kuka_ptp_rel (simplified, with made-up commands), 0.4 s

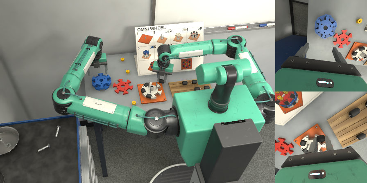R joints 93 5 -97 89 -87 84 -72, 528 103 78, -1 -1 -100, -40 -92 1, 27. L joints 106 69 -102 97 96 -92 27, 569 468 158, 0 0 -100, 0 -100 0, 85. Torso joints 573. Base. Camera -615 450 1362, 64 -11 -76, -17 -99 1

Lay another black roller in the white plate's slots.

R: PTP_REL {A1 -1.18, A2 -4.88, A3 -0.27, A4 -6.89, A5 -0.30, A6 -0.41, A7 3.50}
R: GRIP(13.1)
L: PTP_REL {A1 0.05, A2 -0.06, A3 0.01, A4 0.11, A5 -0.01, A6 -0.06, A7 0.17}
